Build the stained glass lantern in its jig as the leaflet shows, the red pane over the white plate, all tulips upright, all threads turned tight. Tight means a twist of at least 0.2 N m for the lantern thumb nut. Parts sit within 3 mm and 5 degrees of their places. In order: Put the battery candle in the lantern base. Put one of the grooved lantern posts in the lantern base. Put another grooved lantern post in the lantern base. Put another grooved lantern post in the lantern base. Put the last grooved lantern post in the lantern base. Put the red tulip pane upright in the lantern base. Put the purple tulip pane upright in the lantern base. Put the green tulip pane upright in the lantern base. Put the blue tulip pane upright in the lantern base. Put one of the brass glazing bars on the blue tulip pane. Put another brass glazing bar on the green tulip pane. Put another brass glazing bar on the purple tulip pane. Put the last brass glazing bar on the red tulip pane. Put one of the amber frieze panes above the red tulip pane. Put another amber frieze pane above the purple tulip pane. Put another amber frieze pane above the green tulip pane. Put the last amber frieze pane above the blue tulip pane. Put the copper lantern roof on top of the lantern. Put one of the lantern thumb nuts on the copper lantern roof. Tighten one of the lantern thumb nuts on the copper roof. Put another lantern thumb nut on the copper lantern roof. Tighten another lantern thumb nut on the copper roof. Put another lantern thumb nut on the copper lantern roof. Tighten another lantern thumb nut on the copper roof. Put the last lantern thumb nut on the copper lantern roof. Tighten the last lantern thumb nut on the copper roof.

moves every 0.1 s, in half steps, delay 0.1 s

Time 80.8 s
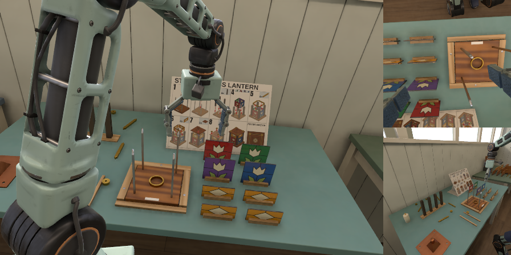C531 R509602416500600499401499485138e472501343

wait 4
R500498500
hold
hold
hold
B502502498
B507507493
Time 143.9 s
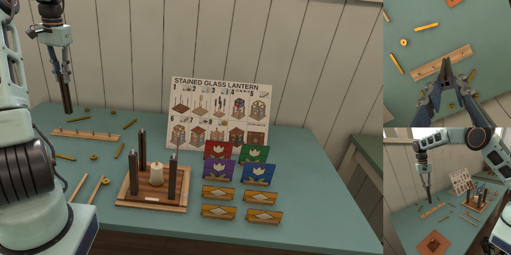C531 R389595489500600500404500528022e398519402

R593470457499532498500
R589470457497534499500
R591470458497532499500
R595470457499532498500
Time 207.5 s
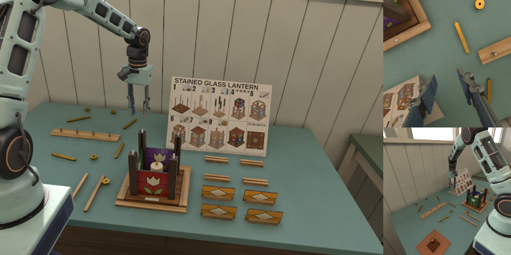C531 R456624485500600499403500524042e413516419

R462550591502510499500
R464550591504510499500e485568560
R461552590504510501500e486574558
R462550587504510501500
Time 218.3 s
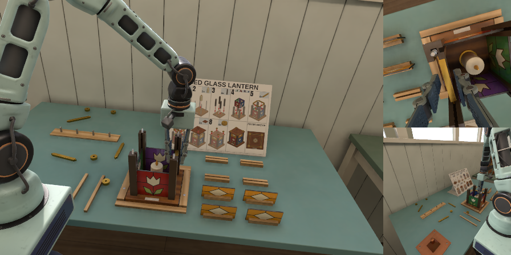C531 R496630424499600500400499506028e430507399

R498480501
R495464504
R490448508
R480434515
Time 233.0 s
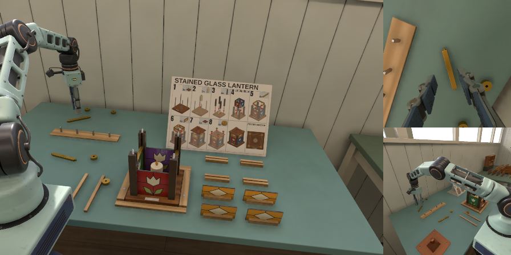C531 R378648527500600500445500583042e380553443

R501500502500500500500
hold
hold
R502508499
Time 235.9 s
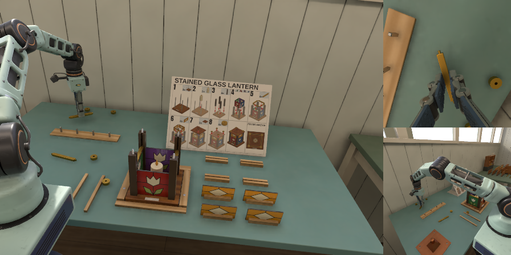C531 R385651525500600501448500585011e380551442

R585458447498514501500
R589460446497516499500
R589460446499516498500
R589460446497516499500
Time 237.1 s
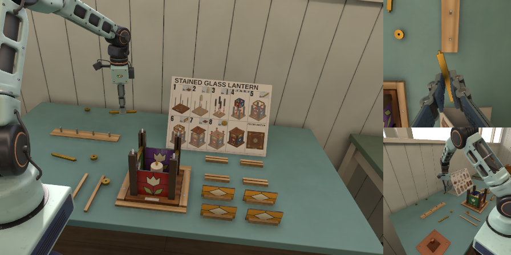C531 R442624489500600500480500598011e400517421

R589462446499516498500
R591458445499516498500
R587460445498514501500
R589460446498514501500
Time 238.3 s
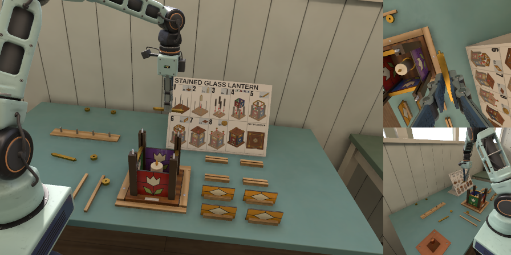C531 R486604462501600499507501600011e417512413

hold
R499500498
R499502490
R494502477
R491506456501500502500
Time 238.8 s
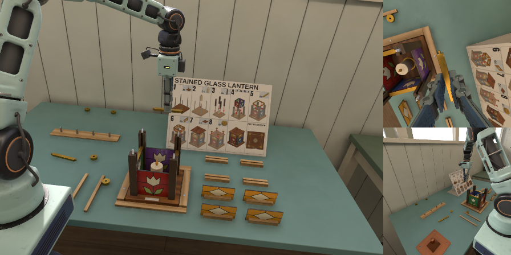C531 R486604461501600499507501600011e417511412

R488508441
R485510433
R485510433
R487516445
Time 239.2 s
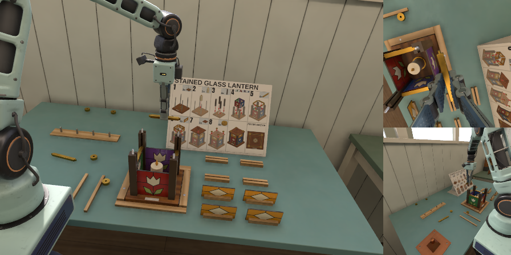C531 R484606450500600500507500600011e415506403

R491520461
R495522480
R499524492
R501520497e500506517
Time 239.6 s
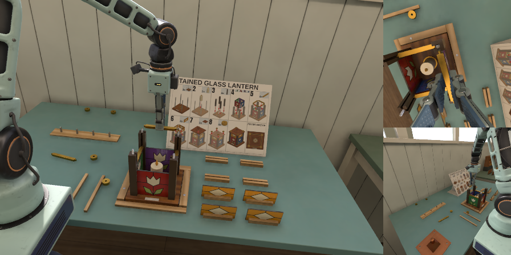C531 R482610441500600500507500600011e414503398

R500514500
hold
hold
hold
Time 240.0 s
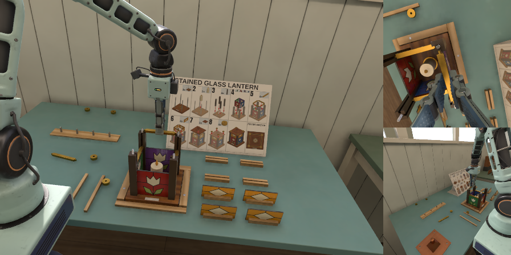C531 R482614440500600499507501600011e414504400

R500500500
R500502500
R500504500
R500506500
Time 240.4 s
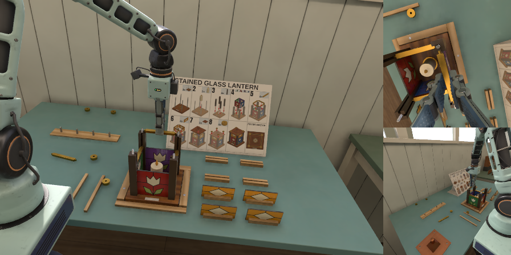C531 R482614440500600499507501600011e414504400

R500506500
R500504500
hold
hold
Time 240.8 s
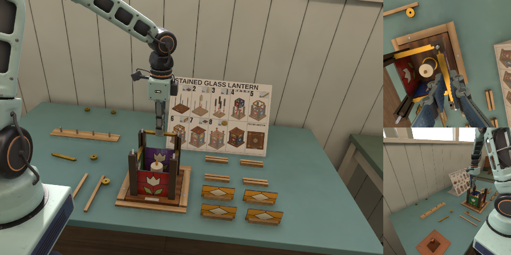C531 R482615440500600499507501600011e414505401

R500508500
R500518500
R500532500
R500544500
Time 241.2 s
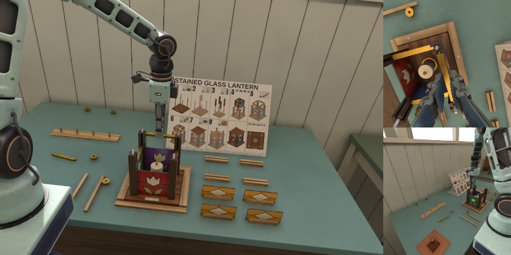C531 R482618440500600499507501600011e415505402

R500546500
R500542500
R500528500
R500518500
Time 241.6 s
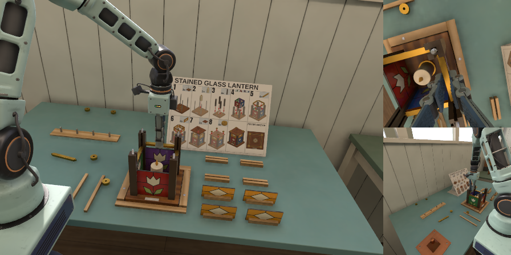C531 R482628440500600499507501600011e417508407

R500510500
R500506500
hold
hold
R500502500500500500517
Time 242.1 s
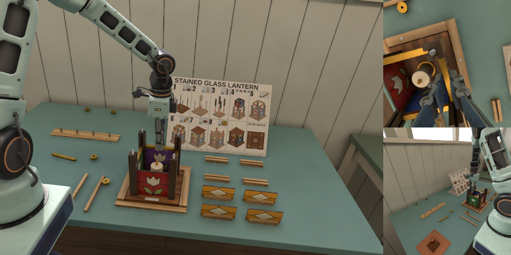C531 R482629440500600500507500600011e417509408

hold
hold
hold
hold
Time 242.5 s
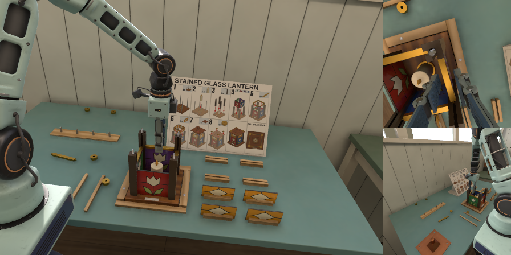C531 R482630440500600500507500600028e417509408

hold
R500492500
R500480500
R494462500
R488446502500502500500
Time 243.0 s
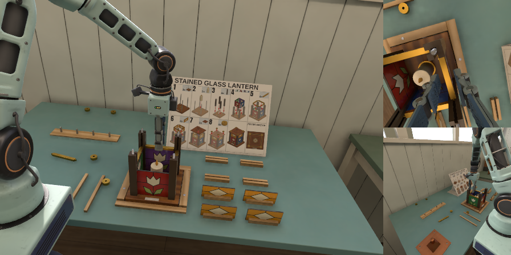C531 R482627440500600500507500600028e417508407

R476432504
R462426507498502501514
R444432509498504501500
R428444512501504502500
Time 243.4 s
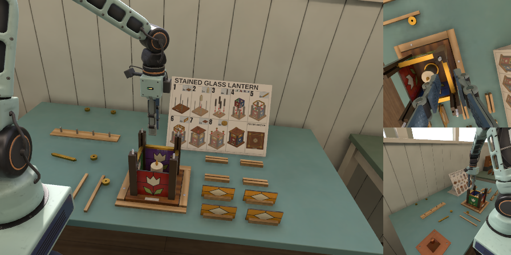C531 R475611442500600500508500600031e412503397

R414466515501506502500
R407490517498506501500
R403514519498506501500
R405532518499506503500
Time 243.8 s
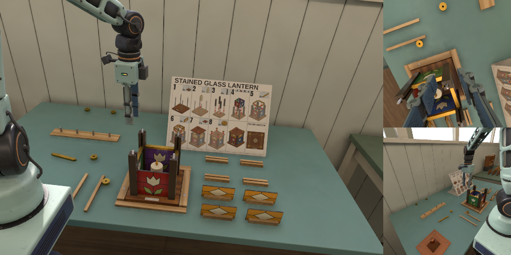C531 R456606445501600500513500599042e408498383

R408546517501506502500
R409554519501506502500
R412558515501506502500
R410560516501506502500
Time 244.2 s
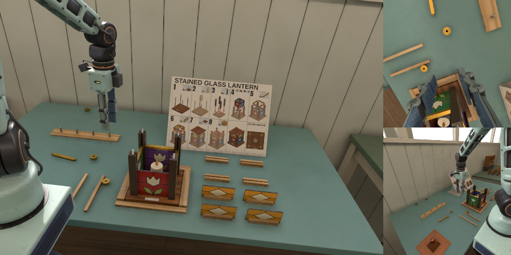C531 R436616449500600499517501598042e405498382

R412558515503504501500e462512530
R410560516503504501500e457514534
R412558515501506502500
R412558515501506502500
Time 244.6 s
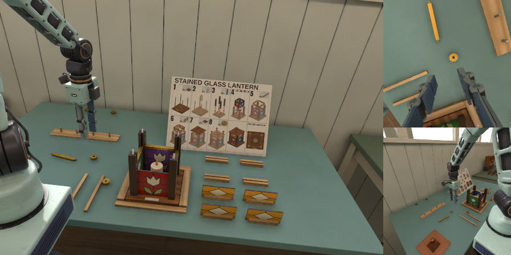C531 R417630452500600500521500598042e396500389

R413558517503504501500
R412558515501504502500
R427548515501504502500
R441538512503504501500
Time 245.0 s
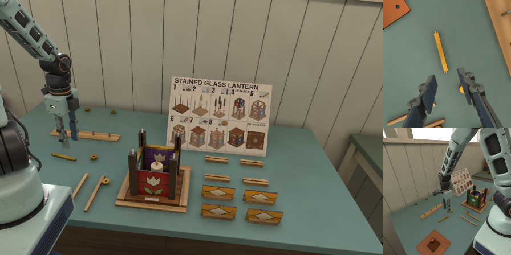C531 R398642455500600499525501597042e386506398

R456528509
R474516505501502502500
R488508502
hold
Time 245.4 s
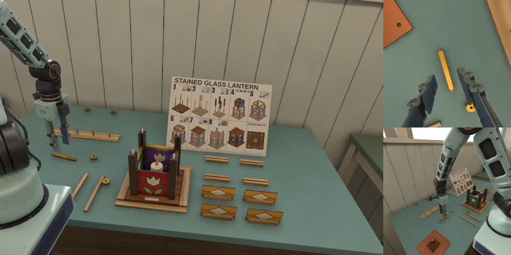C531 R390648457500600500527500596042e380509402

hold
hold
R502510499
R503524497
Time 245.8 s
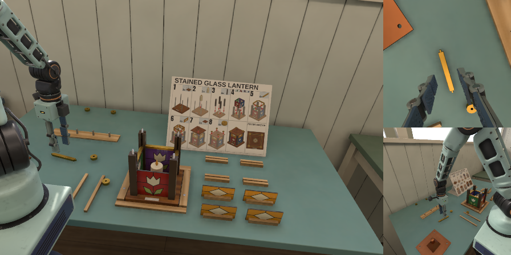C531 R390648457500600500527500596042e380509402

R503540497
R503546497
R502538499
R502526499
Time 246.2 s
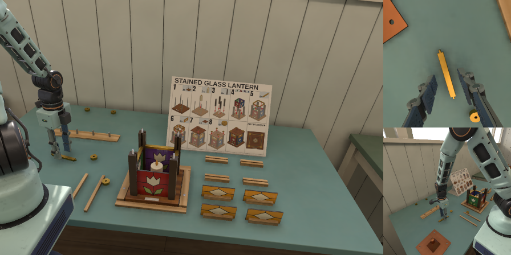C531 R390657456500600500527500596042e379513408

hold
R500502500
hold
R500500500499500498460
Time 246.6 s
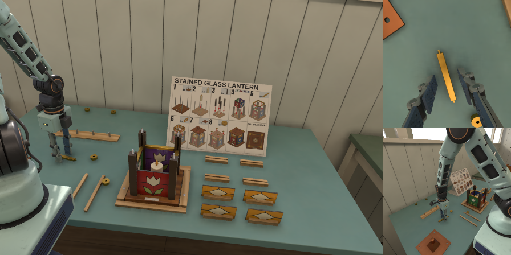C531 R390659456499600500527500596042e379514410

R500500500499500498460
R500500500502500499460
hold
R500500500500500500500
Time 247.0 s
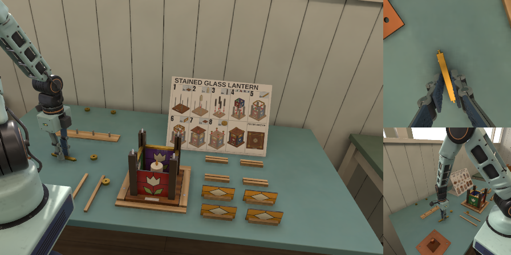C531 R390659456500600500527500596012e378515410

hold
hold
hold
R500490500
R504480499
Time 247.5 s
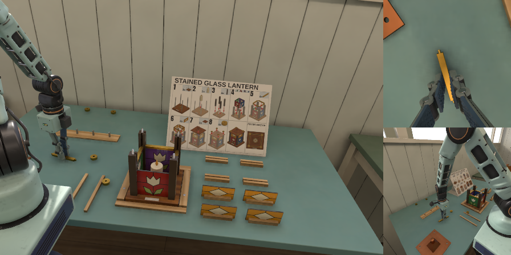C531 R390659456500600500527500596011e378515410

R514466493
R527454486500498500500
R544442481500496500500
R559436473498496501500
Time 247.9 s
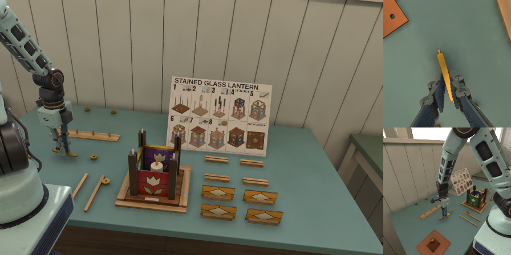C531 R393652455500600501526499596011e381510404

R570434465498496501500
R577436461497496499500
R579436458499496498500
R581434457499496498500
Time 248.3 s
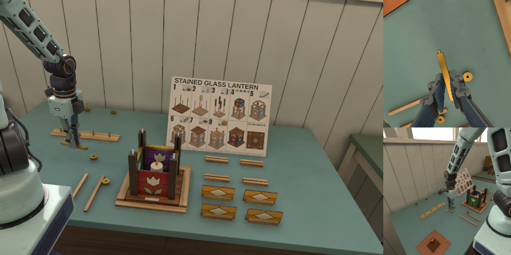C531 R408638448499600501523500597011e393502391

R579436454497496499500
R579434454497494499500
R577436452497494499500
R576434451497496499500
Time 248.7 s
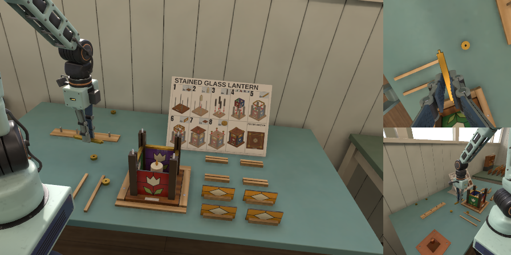C531 R425623438499600501519499598011e408496372

R576436451497496499500
R575440449497494499500e549514415
R578450444497494499500
R578462439499496498500
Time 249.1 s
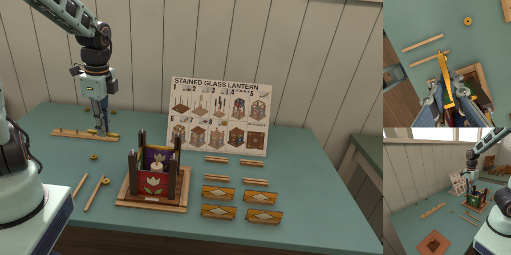C531 R442609427499600501515500599011e421498351

R580476437499496498500
R584488431497494499500e515514452
R585498428497494497500e513514457
R577504429499494496500e508514463
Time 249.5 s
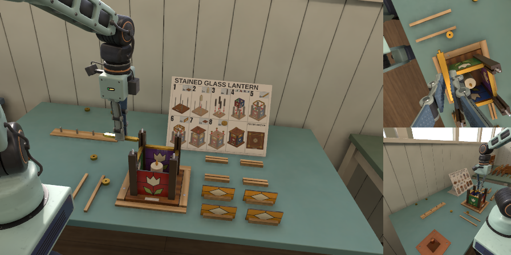C531 R459603413499600501512499599011e426502337

R567508437499494498500e507512470
R556508447e507510478
R540504463497498499500e504508488
R522502478497498499500
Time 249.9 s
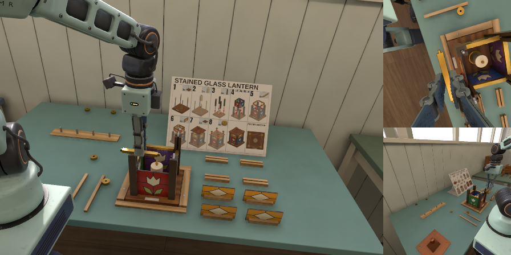C531 R474605399499600501508499600011e428505330

R511500490
R505500496499500498500
hold
hold
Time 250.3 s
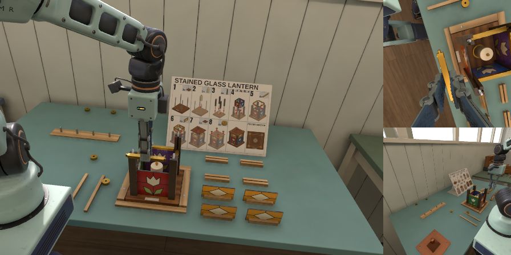C531 R477605395500600500507500600011e429506329

R501500510
R503500522
R509502537
R510504547
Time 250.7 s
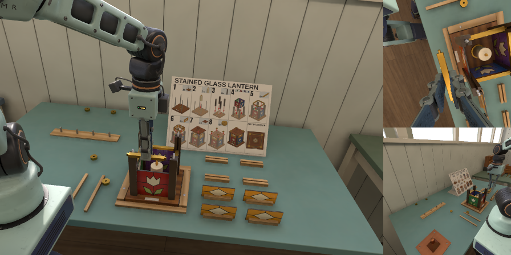C531 R478606398500600500507500600011e429505331

R509508552e523492547
R510510547501498497500
R507514533
R504518518
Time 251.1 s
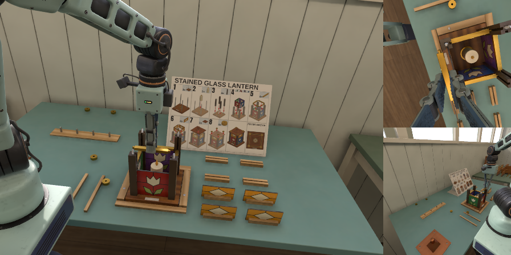C531 R480607408500600499506501600011e434503342

R502520506
R501520502
R500516500
R500510500
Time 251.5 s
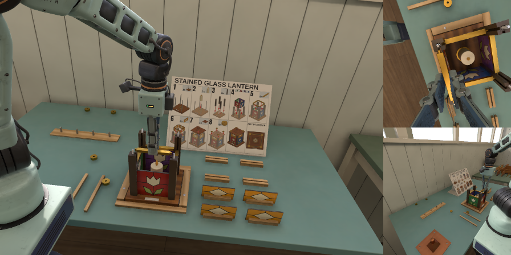C531 R480612411500600500506500600011e437503345

hold
hold
hold
R499500498
R499502498
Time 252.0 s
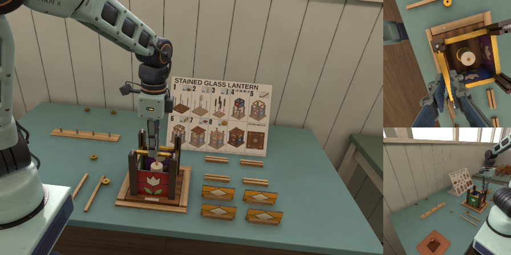C531 R480613411500600500506500600011e437503345

R500504500
R500506500
R500506500
hold
